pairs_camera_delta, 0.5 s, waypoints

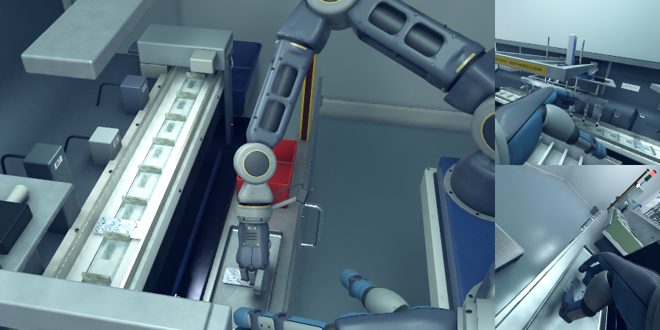R 28 208 966, 12 77 63, -18 64 -75, 29, tips 13 11 91, 13 68 91, 5 36 62, -8 34 55. L 42 104 403, -52 -12 85, 84 -22 49, 81, tips 13 10 103, 18 -89 104, 3 -89 105, -11 -90 102. Camera 802, 0 -76 -65

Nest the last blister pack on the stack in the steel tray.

R: position x=-13 y=-52 z=-52 rotation rx=+2.8 ry=-9.9 rz=+11.5 grip=+1 thumb thumb_x=+0 thumb_y=+0 thumb_z=+0 index index_x=+0 index_y=+1 index_z=+0 middle middle_x=+0 middle_y=+0 middle_z=+0 ring ring_x=+0 ring_y=+0 ring_z=+0 | L: position x=+0 y=+0 z=+0 rotation rx=+0.0 ry=-0.1 rz=+0.0
